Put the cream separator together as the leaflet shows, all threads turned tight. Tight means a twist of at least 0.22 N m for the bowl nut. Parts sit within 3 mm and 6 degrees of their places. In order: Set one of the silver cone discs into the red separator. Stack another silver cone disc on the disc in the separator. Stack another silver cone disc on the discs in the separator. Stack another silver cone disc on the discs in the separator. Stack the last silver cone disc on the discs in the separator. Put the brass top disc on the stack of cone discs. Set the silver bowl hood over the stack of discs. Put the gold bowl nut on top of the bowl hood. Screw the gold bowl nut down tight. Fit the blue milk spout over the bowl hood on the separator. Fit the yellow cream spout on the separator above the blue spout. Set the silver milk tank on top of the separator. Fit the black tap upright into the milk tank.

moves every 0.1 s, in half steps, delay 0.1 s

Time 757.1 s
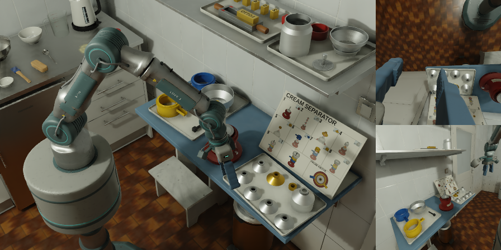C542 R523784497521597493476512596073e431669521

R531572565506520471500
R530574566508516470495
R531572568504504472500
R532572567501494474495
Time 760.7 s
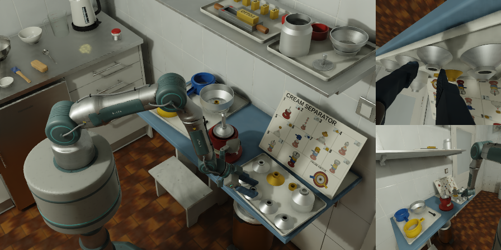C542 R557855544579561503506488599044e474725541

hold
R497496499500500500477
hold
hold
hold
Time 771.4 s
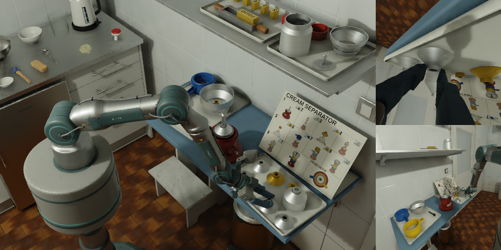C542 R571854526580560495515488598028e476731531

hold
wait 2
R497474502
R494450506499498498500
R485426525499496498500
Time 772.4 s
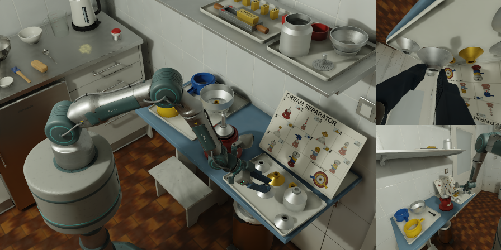C542 R566836535580560499511488599028e470714536

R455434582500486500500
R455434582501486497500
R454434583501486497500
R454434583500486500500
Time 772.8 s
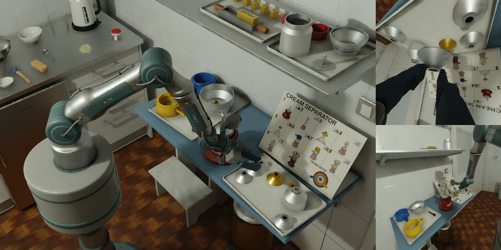C542 R557822552580559507501488599028e462700544

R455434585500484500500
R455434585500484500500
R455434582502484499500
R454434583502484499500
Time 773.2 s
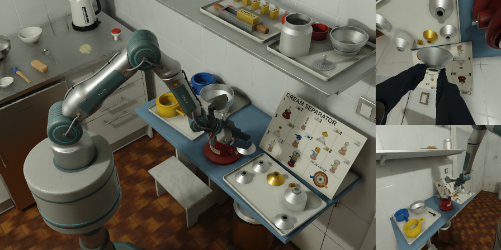C542 R548809571579559515490488599028e452687552

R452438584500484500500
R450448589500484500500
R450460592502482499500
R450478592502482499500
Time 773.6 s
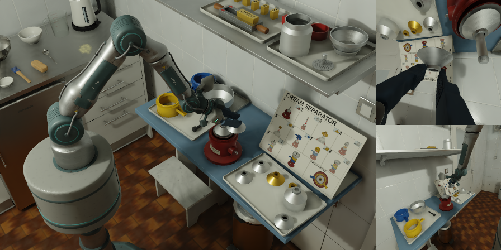C542 R537796589577559525478488597028e440677558

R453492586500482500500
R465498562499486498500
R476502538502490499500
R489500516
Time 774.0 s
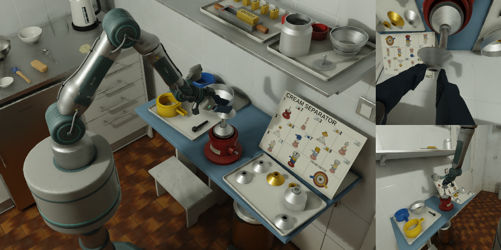C542 R528794607574558533467489594028e435675564

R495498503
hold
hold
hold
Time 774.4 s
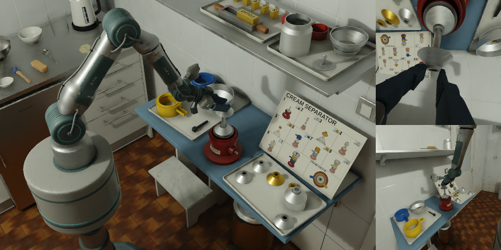C542 R527794609573558536465488593028e435676565

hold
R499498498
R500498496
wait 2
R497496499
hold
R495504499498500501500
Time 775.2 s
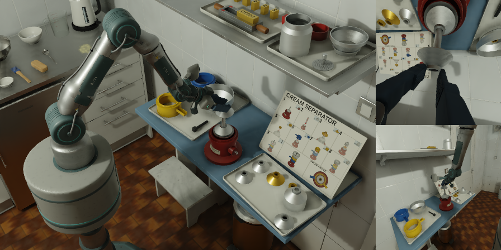C542 R527794609573558536465488593028e435676565

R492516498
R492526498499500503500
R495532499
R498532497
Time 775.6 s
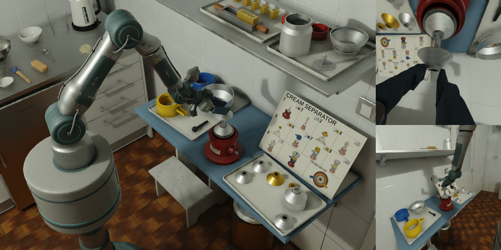C542 R526799609572559535465488593028e437677566

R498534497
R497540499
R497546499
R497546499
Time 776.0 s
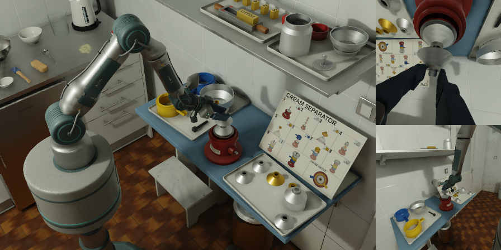C542 R526808609572559535465488593028e442683568

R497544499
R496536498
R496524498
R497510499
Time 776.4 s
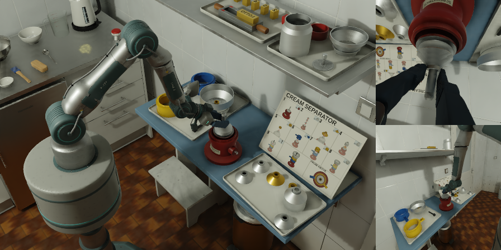C542 R526817609572559535465488593028e448690571

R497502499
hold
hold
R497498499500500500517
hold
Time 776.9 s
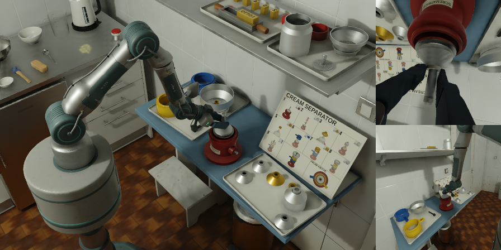C542 R526818609572559535465488593028e449692571

hold
hold
R489492497
R475482494
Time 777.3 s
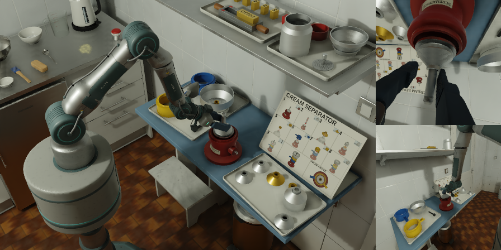C542 R526818609572559535465488593045e449692571

R461472477500502500500
R448472452500504500500
R471484431500510500500
R517504418500516500500
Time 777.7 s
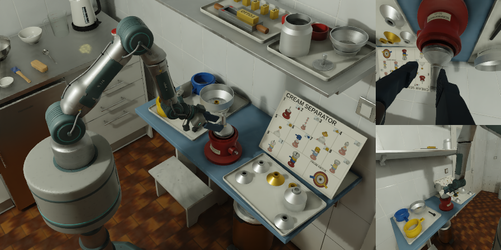C542 R517813602573559534467488594045e445686569

R550518411500518500500
R558522410500520500500
R557518411500520500500
R552518411498518501500
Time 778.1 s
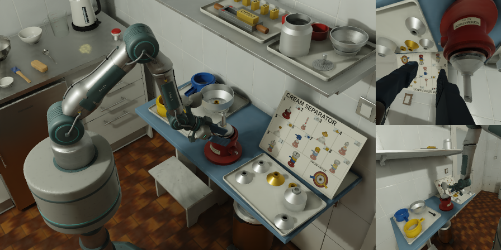C542 R528818583577560523480487597045e450688560

R554518410497518499500
R555518412499518498500
R556518414500518500500
R554520415500518500500
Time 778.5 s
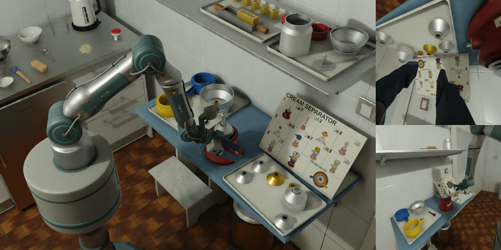C542 R540822563579560513493488599045e457693551

R554518415499518498500
R553518413500516500500
R553518413500516500500
R553518413498516501500
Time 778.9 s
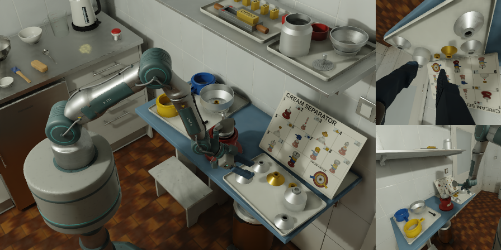C542 R553827544580560503505487599045e463700541

R553518416497514499500
R553518416499514498500
R553520416500514500500
R554520417500512500500
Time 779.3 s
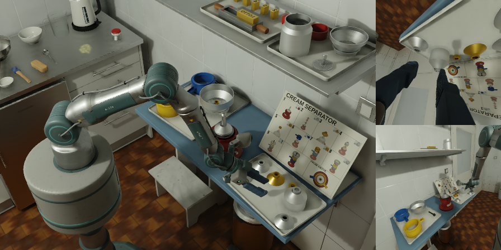C542 R565832524580560494516488598045e467709532

R549528425499510498500
R542544441499508498500
R530548464500506500500
R516538484
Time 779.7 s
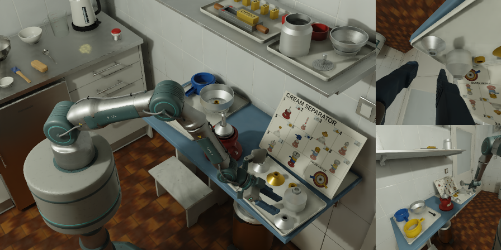C542 R576841509579560489523488597045e472721524

R505520497
hold
R498498504
hold
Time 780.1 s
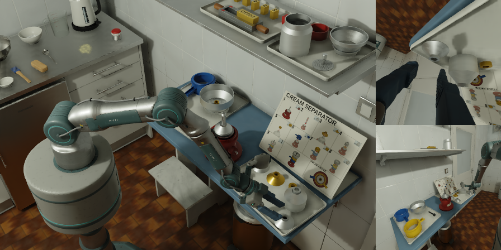C542 R578845508579560488524488596045e474727522

hold
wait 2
R495496503
hold
hold
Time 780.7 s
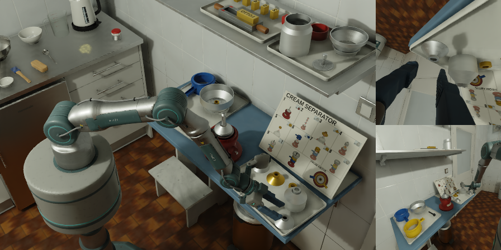C542 R578845508579560488524488596045e474727523

hold
R511508498
R525522495
R528532493
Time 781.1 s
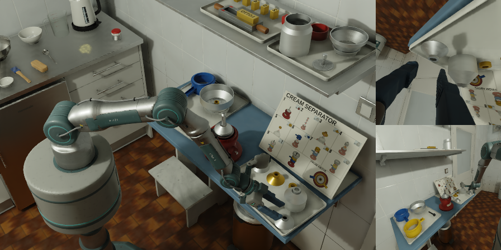C542 R579846508579560488524488596045e474729523

R525530492499500498500
R515524494
R507516496
hold
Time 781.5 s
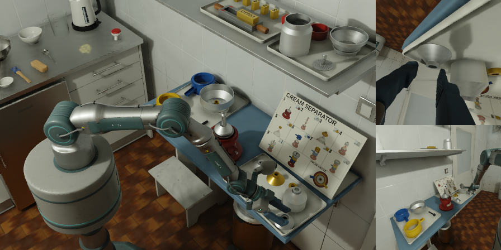C542 R585853506579560488524488596045e476739522

hold
R498496501500500500476
hold
hold
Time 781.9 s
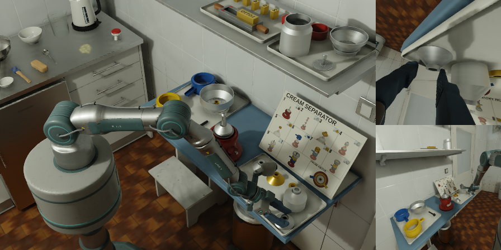C542 R585854506579560488524488596045e476740522

hold
R496496500
hold
hold
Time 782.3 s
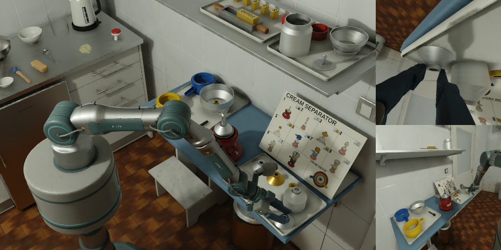C542 R585854506579560488524488596028e476740522

R498496501500500500504
hold
hold
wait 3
R495476503
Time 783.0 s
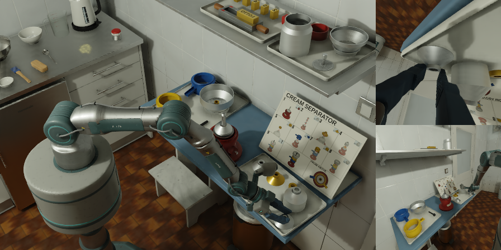C542 R585854506579560488524488596028e476740522

R492452507
R484428524500496500500
R474418546500494500500
R462424566499492498500
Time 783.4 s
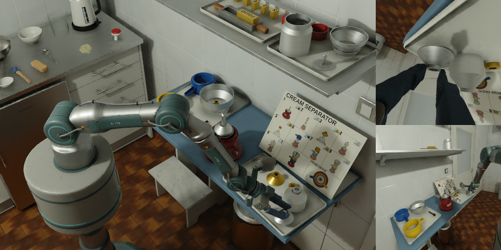C542 R584846508579560489523488597028e475731523

R453438578498490501500
R450444585498488501500
R450446585500488500500
R450446585500486500500
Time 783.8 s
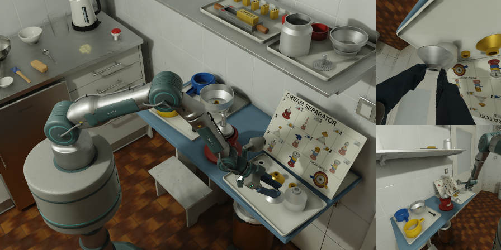C542 R575832524580560494516489598028e470714531

R450446585500486500500
R450446585502486499500
R450448585500486500500
R450446585500486500500
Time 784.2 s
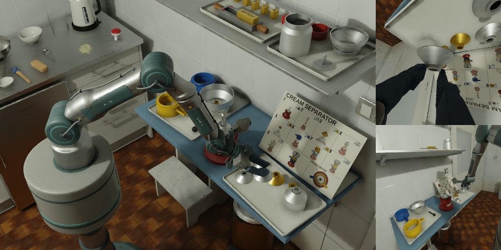C542 R564821543580560502506489599028e463701539

R449446588500486500500
R449446588500486500500
R450446585500484500500
R450446585500484500500
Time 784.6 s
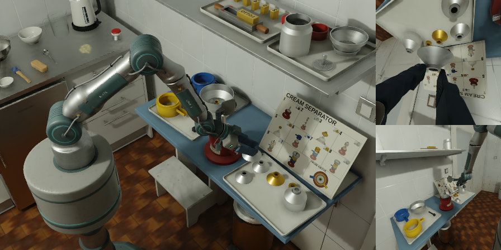C542 R554810561580560510496489599028e454690548

R448448586501484502500
R449448588501484502500
R449450588500482500500
R446460590502482499500
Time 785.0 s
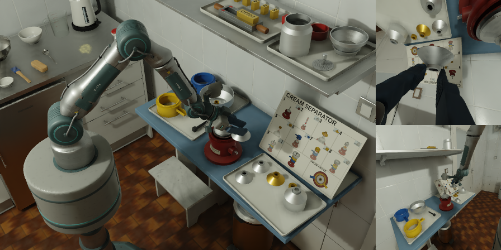C542 R543799580578560519484489598028e444680554

R444472591502482499500
R448486589500482500500
R453496581500484500500
R464502561500488500500
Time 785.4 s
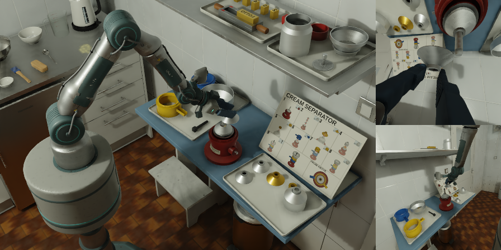C542 R532793600575560529472489595028e436675561

R475502536500490500500
R488500514
hold
hold
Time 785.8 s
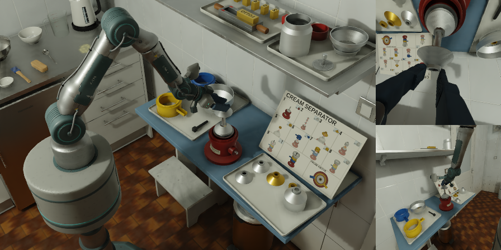C542 R526794609572560534465489593028e434675565

hold
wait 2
R498498497
hold
hold
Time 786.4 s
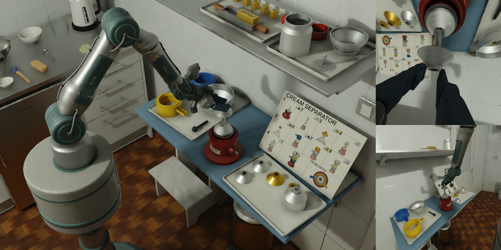C542 R527794609572560534465489593028e434675565

hold
R499512498502500499500
R499528498
R500534500
R499534498
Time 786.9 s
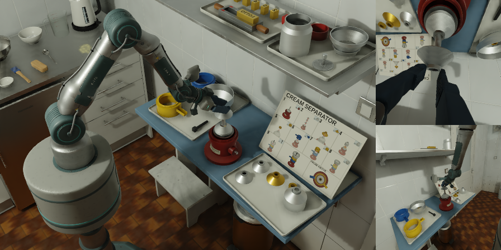C542 R527797609573559535465488593028e437677565

R496540498
R497548499
R497552499
R497550499
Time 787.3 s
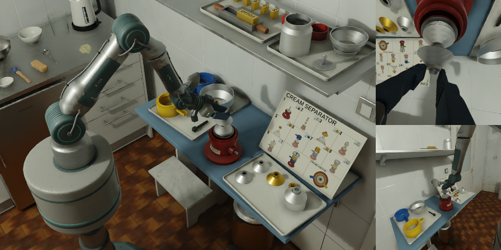C542 R527807609573559535465488593028e443684568

R497538499
R497522499
R496508498
hold
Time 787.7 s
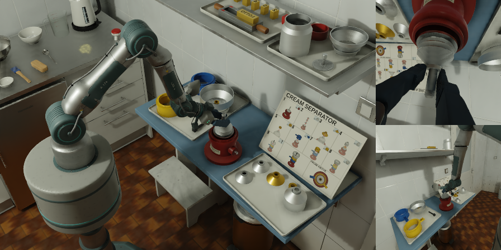C542 R527816609573559535465488593028e448690571

hold
hold
R497498499500500500517
hold
hold
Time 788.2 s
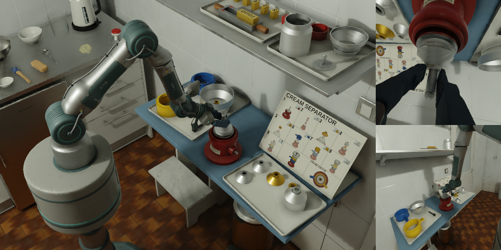C542 R527816609573559535465488593029e448690571

hold
R496496498
R483486494
R467476487
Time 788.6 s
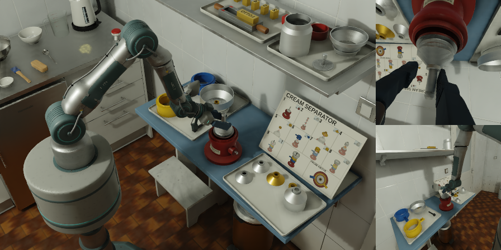C542 R526816609572559535465488593045e448690571

R453474467500498500500
R451486445498496501500
R485510427498494504500
R526534422498490504500
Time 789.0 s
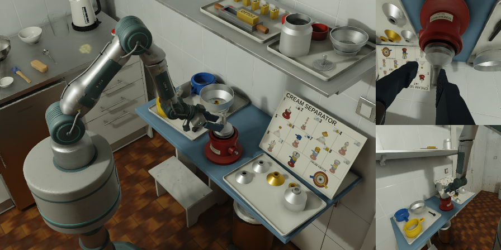C542 R517813600571560536463489592045e444684567

R546546420498488504500
R546548420498488504500
R544544421499488503500
R542544422501488502500
